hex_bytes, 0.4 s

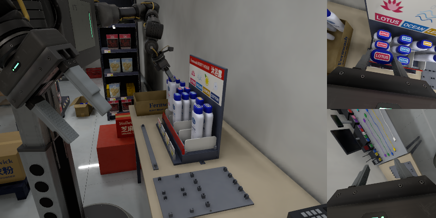R -118 132 281, 63 77 -14, -75 64 16, 70. L 40 292 1175, 51 86 11, 22 0 -98, 57. Base. Camera 607, -1 38 93, 100 1 0

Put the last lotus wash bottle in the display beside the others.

8008008008008008005C8779815909800800800916800800800
